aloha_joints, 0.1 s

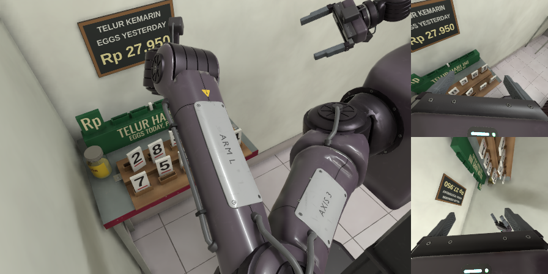R joints 46 47 -13 144 -72 -3 -99, 387 -18 421, 41 82 -39, -89 28 -36, 110. L joints 75 125 -49 132 -47 38 -90, 389 349 421, 63 -46 -63, -62 -78 -4, 110. Torso joints 814. Base. Camera -110 552 809, 61 -28 -74, -46 -89 -4
[1.302, 2.178, -0.851, 2.297, -0.818, 0.668, -1.564, 1.00, 0.802, 0.824, -0.225, 2.511, -1.258, -0.055, -1.733, 1.00, 0.814, 0.000, 0.000, 0.000]

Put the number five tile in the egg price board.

[1.303, 2.179, -0.852, 2.297, -0.818, 0.669, -1.565, 1.00, 0.802, 0.825, -0.224, 2.513, -1.258, -0.054, -1.732, 1.00, 0.814, 0.017, -0.014, 0.089]
